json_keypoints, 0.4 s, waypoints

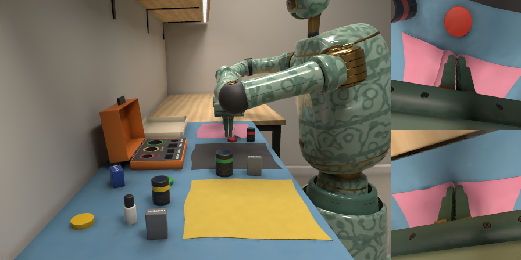R 451 -218 794, 1 1 -100, -100 -4 -1, 3. L 439 0 794, 1 0 -100, 100 5 1, 4. Base. Camera 452 1104 1087, 10 -96 -24, -99 -10 -3
{"right": {"points": [449.6, -219.6, 913.6, 462.0, -218.0, 793.7, 439.1, -219.0, 793.5]}, "left": {"points": [437.7, 0.4, 913.6, 451.2, 1.0, 793.8, 426.8, -0.3, 793.5]}, "base": [0.0, 0.0, 0.000]}

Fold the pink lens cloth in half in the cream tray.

{"right": {"points": [451.1, -219.5, 920.1, 464.7, -218.4, 800.2, 439.5, -219.6, 800.0]}, "left": {"points": [438.1, 0.8, 919.2, 453.1, 1.9, 799.4, 427.1, 0.3, 799.0]}, "base": [0.1, 0.1, 0.000]}
